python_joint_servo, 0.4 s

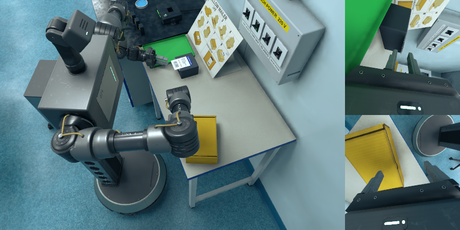R joints 101 1 -112 110 -67 2 106, 419 -26 1015, 1 0 -100, -100 -4 -1, 110. L joints -19 72 -77 107 84 15 -36, 292 464 957, 98 -21 -6, 6 -1 100, 28. Torso joints 850. Base. Camera 484 -594 2121, -9 51 -86, 99 9 -5
right.servo_j([1.756, 0.020, -1.951, 1.927, -1.161, 0.041, 1.844])
right.gripper.move(0.110)
left.servo_j([-0.325, 1.259, -1.353, 1.863, 1.458, 0.257, -0.627])
left.gripper.move(0.028)
torso.move(0.850)
base.move(0.000, 0.000, 0.000)

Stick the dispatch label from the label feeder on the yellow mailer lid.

left.servo_j([-0.349, 1.257, -1.263, 1.888, 1.388, 0.233, -0.643])
